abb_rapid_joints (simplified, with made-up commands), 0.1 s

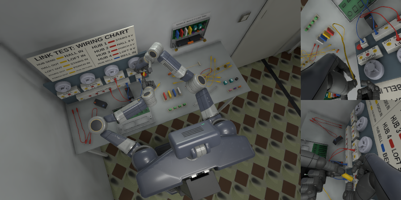R joints -5 97 -55 35 78 -92 -23, 599 53 399, -12 -14 -98, 43 88 -18, 14, tips 17 27 106, 17 68 108, 7 44 74, -10 41 64, -22 39 59. L joints 33 104 -83 109 59 -71 -91, 563 65 403, 100 -5 -8, 9 24 97, 0, tips 16 -37 124, 17 -54 126, 6 -45 63, -10 -42 57, -22 -41 52. Torso joints 690. Base. Camera 11 177 1474, 35 -9 -93, -32 -95 -3
T_ROB_R: MoveAbsJ [-5.1,97.1,-54.8,35.3,77.8,-91.9,-22.8], v10, fine, tool0;
T_ROB_R: g_MoveTo 13.9;
T_ROB_R: Set_thumb [17.3,26.9,106.5];
T_ROB_R: Set_index [17.1,67.6,108.0];
T_ROB_R: Set_middle [6.6,44.0,73.5];
T_ROB_R: Set_ring [-9.8,41.3,64.3];
T_ROB_R: Set_little [-21.7,39.3,59.0];
T_ROB_L: MoveAbsJ [32.9,103.5,-83.0,109.1,58.6,-71.1,-90.8], v10, fine, tool0;
T_ROB_L: g_MoveTo 0.0;
T_ROB_L: Set_thumb [15.6,-37.3,124.4];
T_ROB_L: Set_index [16.8,-54.0,125.5];
T_ROB_L: Set_middle [6.4,-45.1,63.3];
T_ROB_L: Set_ring [-10.3,-41.9,56.9];
T_ROB_L: Set_little [-21.7,-40.6,51.7];
Set_torso [690.4];
Set_base [0.0,0.0,0.0];

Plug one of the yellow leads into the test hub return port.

T_ROB_R: MoveAbsJ [-6.8,100.3,-54.2,28.0,77.7,-92.4,-26.9], v300, fine, tool0;
T_ROB_R: g_MoveTo 14.4;
T_ROB_R: Set_thumb [17.3,27.0,106.5];
T_ROB_R: Set_index [17.4,67.7,107.6];
T_ROB_R: Set_middle [6.6,44.0,73.7];
T_ROB_R: Set_ring [-9.8,41.1,65.5];
T_ROB_R: Set_little [-21.6,39.3,59.2];
T_ROB_L: Set_thumb [16.2,-44.2,122.3];
T_ROB_L: Set_index [18.0,-45.5,122.6];
T_ROB_L: Set_middle [6.4,-44.6,63.7];
T_ROB_L: Set_ring [-10.6,-42.1,56.7];
T_ROB_L: Set_little [-21.0,-39.9,52.2];
Set_base [0.0,-0.1,0.0];
